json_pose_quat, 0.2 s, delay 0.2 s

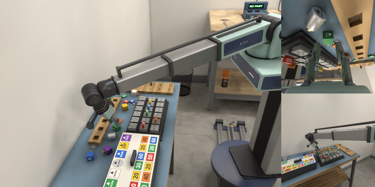R 811 242 875, -27 -32 -91, 77 -64 0, 37. Base. Camera 674 1113 1588, 0 -84 -54, -100 3 -6
{"arm": {"position": [0.811, 0.242, 0.875], "rotation": [0.092, 0.883, 0.417, -0.196], "gripper": 0.037}, "base": [0.000, 0.000, 0.000]}

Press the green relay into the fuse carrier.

{"arm": {"position": [0.811, 0.242, 0.872], "rotation": [0.091, 0.885, 0.412, -0.197]}}
